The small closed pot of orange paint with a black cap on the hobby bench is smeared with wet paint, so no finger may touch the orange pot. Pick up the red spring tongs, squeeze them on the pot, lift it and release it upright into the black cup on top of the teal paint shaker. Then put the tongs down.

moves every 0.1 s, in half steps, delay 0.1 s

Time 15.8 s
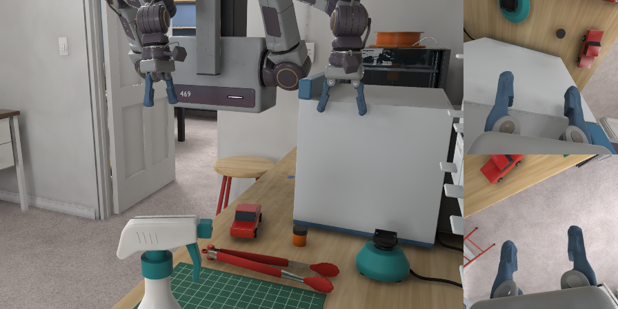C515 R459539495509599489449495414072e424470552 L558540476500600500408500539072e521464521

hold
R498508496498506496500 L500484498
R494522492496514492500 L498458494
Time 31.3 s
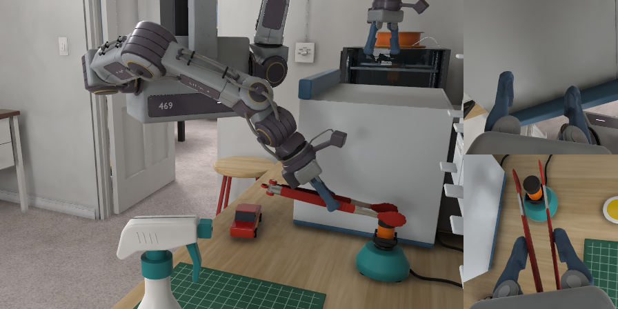C515 R548577444562579496494500400034e460506451 L591510517500600500411500455072e531458540

R416484486500526504490
R398536483500528506490
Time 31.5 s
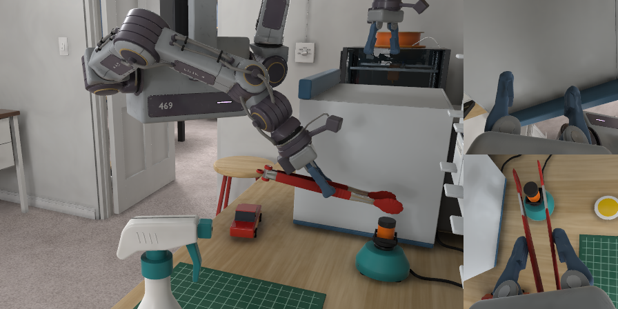C515 R545570443561579493488500401030e457501450 L591510517500600500411500455072e531458540

R396574485500528506490
R404596487502526506490
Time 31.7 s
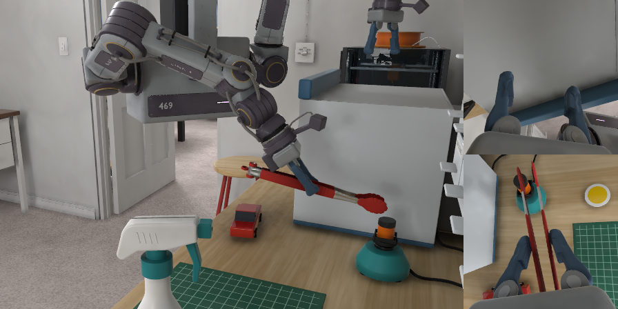C515 R536572442559580488480500402022e451499448 L591510517500600500411500455072e531458540

R414608488502524504491
R430614490502520504522
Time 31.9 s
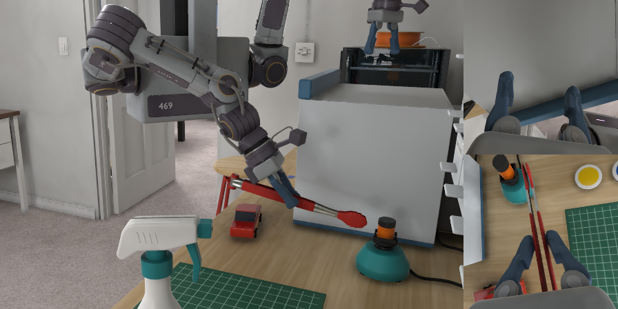C515 R528580440557581483472500404013e447502445 L591510517500600500411500455072e531458540

R448614494500516504500
R468604496500510504500
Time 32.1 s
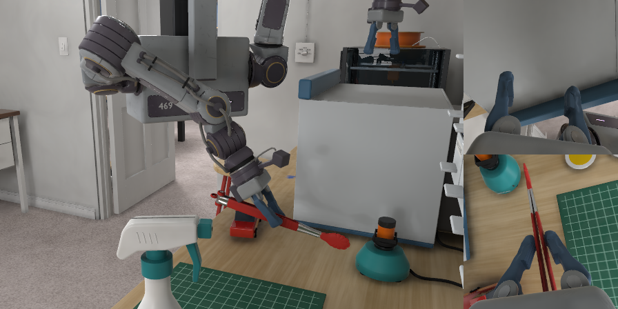C515 R521589439555581480466500406012e445507442 L591510517500600500411500455072e531458540

R484592500500506502500
R494574500
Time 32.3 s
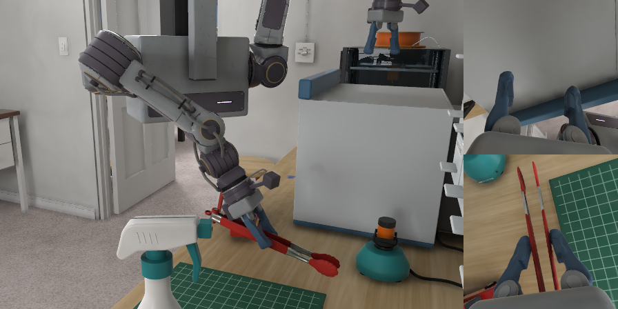C515 R518599439553582478462500407029e445513441 L591510517500600500411500455072e531458540

R498556500
R500536500500500500497
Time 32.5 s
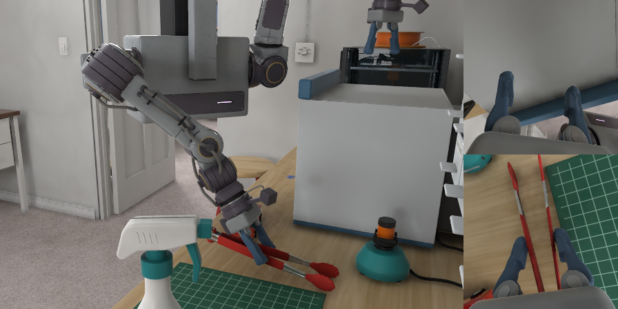C515 R517606439552582478461500408036e446518441 L591510517500600500411500455072e531458540

R500518500
hold
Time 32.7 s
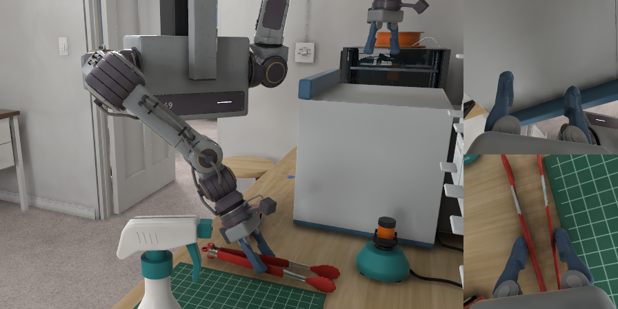C515 R517610439552582478461500408036e447521442 L591510517500600500411500455072e531458540

R500502500500500500496
hold
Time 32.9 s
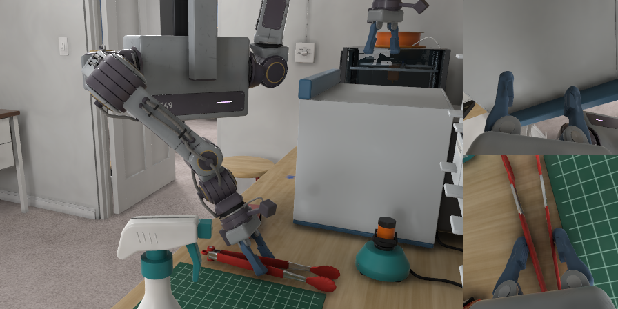C515 R517611439552582477461500408034e447522442 L591510517500600500411500455072e531458540

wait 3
R500502500500500500522
hold
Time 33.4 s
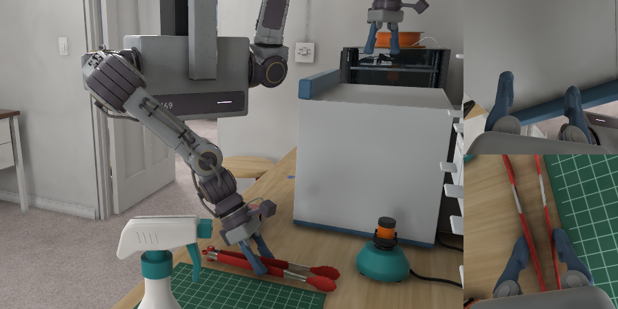C515 R517611439552582477461500408032e447522442 L591510517500600500411500455072e531458540

hold
hold
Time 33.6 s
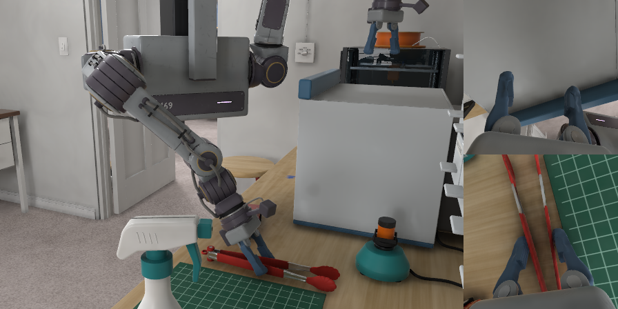C515 R517611439552582477461500408035e447522442 L591510517500600500411500455072e531458540

hold
hold
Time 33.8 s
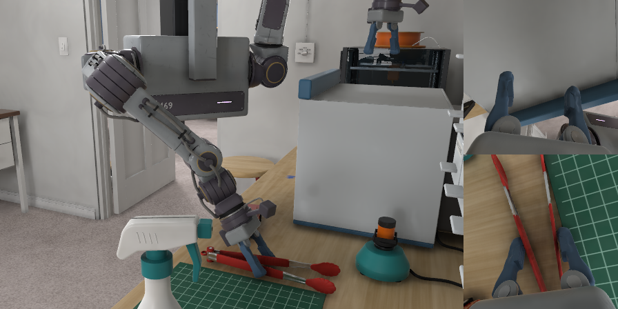C515 R517611439552582477461500408049e447522442 L591510517500600500411500455072e531458540

hold
hold
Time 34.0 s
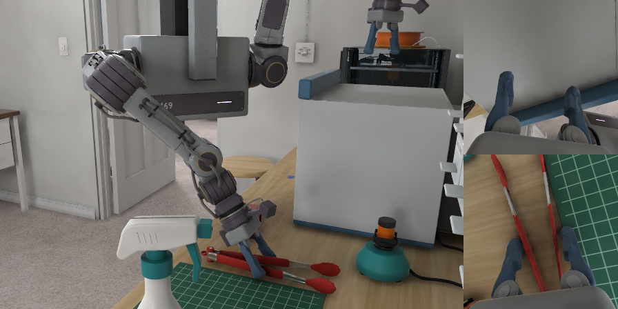C515 R517611439552582477461500408054e447522442 L591510517500600500411500455072e531458540

R498486502
R496460502
R490434504500500500509
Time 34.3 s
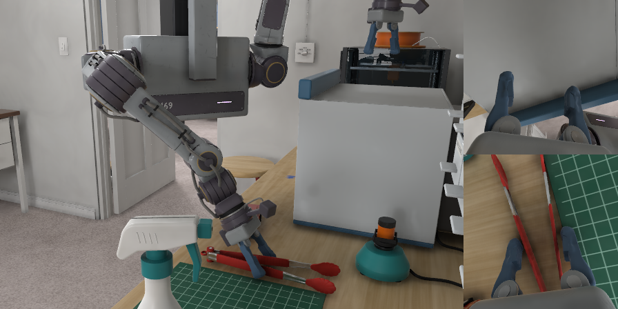C515 R517611439552582477461500408054e447522442 L591510517500600500411500455072e531458540

R480414508
R466410514
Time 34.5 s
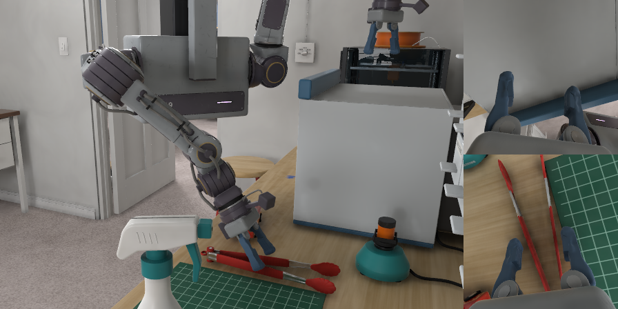C515 R516606439552582477461500408054e445518441 L591510517500600500411500455072e531458540

R454414520
R448428522
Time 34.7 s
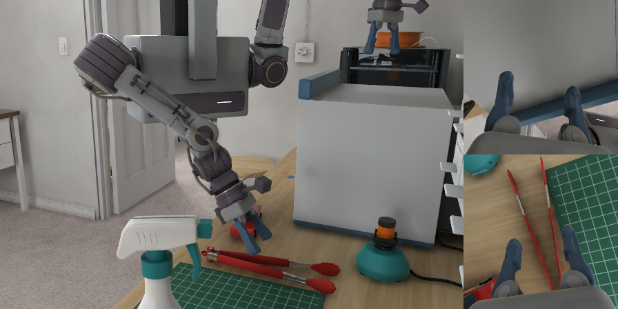C515 R514598440552582477461500408059e442511441 L591510517500600500411500455072e531458540

R452446520
R464464516
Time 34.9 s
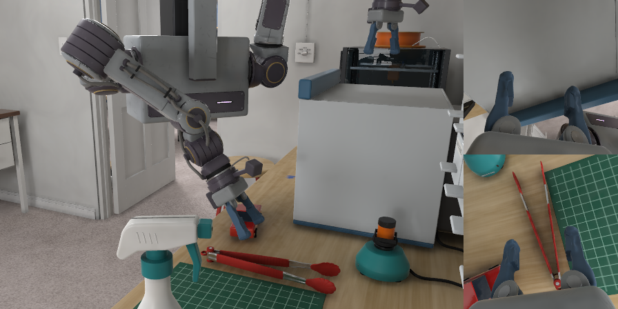C515 R509591442553582477461500408063e437506441 L591510517500600500411500455072e531458540

R480482508
R492492504
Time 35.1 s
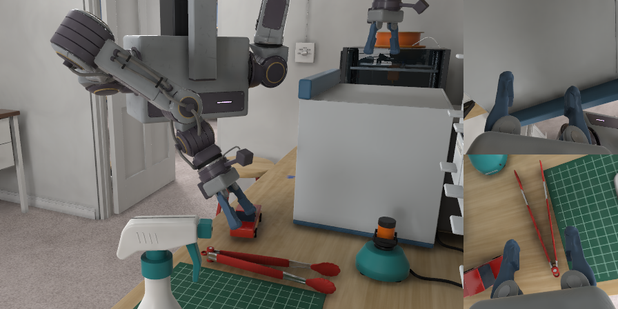C515 R505587444552582477461500408063e433503441 L591510517500600500411500455072e531458540

hold
hold
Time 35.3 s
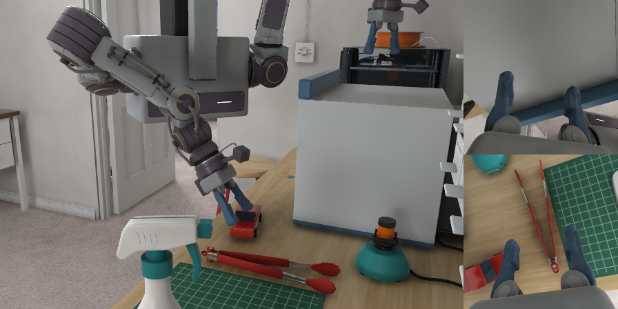C515 R504586444552582477461500408063e432502441 L591510517500600500411500455072e531458540

hold
hold
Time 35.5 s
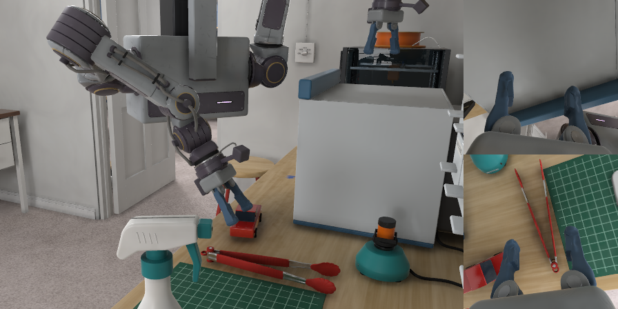C515 R504586444552582477461500408063e432502441 L591510517500600500411500455072e531458540

hold
hold
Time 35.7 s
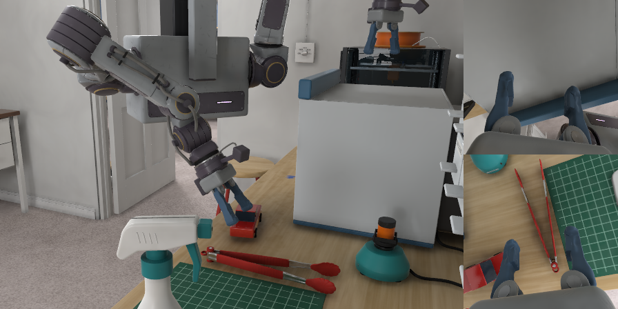C515 R504586444552582478461500408063e432502441 L591510517500600500411500455072e531458540

hold
hold
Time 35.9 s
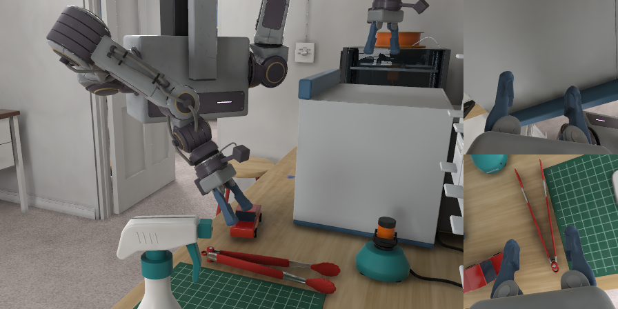C515 R504586444552582477461500408063e432502441 L591510517500600500411500455072e531458540

hold
hold
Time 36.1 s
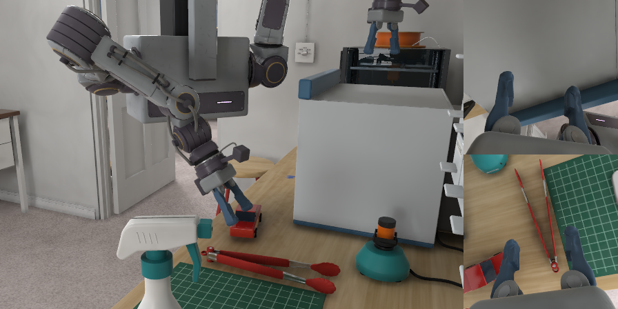C515 R504586444552582477461500408063e432502441 L591510517500600500411500455072e531458540

done
